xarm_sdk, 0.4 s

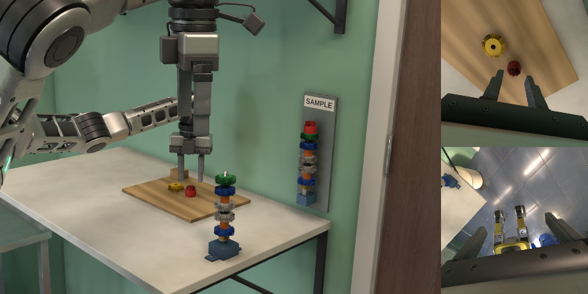R 382 -128 1226, 0 0 -100, 0 -100 0, 110. L 517 534 906, 1 0 -100, 93 -36 1, 41. Base. Camera 225 -895 1402, 24 93 -27, 97 -25 3
right.set_servo_cartesian([382.4, -128.3, 1226.1, -180.0, 0.0, 0.0])
right.set_gripper_position(850)
left.set_servo_cartesian([516.7, 534.2, 905.6, 179.6, 0.1, 68.7])
left.set_gripper_position(315)
base.move(0.0, 0.0, 0.0)

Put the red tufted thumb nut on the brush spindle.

right.set_servo_cartesian([382.3, -128.4, 1226.1, -180.0, 0.0, 0.0])
left.set_servo_cartesian([517.8, 537.9, 904.5, 179.8, -0.2, 69.5])
left.set_gripper_position(316)
base.move(0.1, 0.0, 0.0)
